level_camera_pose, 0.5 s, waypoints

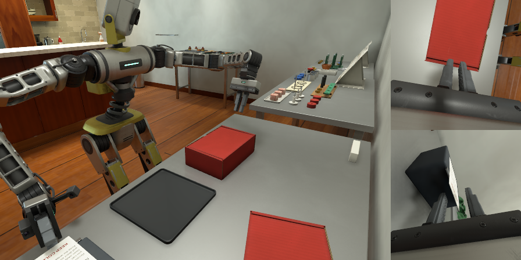R -304 424 345, 65 0 -76, -1 -100 -1, 37. L 175 324 911, -26 91 -33, -79 0 62, 12. Base. Camera 1301, -1 42 91, 100 1 0
R424606336565500424499400499037 L544581478474591467421500562012 B500500500

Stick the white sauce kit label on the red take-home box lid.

R424606336565500424500400499000
